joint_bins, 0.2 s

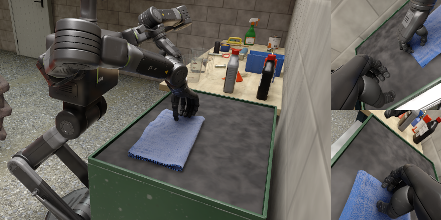R joints -51 138 54 114 124 -34 -23, 422 -85 20, 1 1 -100, 28 96 1, 30, tips 15 24 124, 21 69 125, 4 69 125, -13 70 121, -28 72 109. L joints 120 32 -81 132 87 -93 92, 333 49 124, -3 0 -100, -99 16 3, 30, tips 15 -24 125, 21 -69 125, 4 -70 125, -12 -70 121, -27 -72 109. Torso joints 257. Camera 581 -944 438, -22 88 -42, 96 27 7

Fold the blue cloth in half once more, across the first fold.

128 127 128 128 128 128 127 57 128 131 128 128 123 128 128 123 128 128 125 128 128 124 128 128 128 128 128 128 128 128 81 128 128 128 128 128 128 128 128 128 128 128 128 128 128 128 128
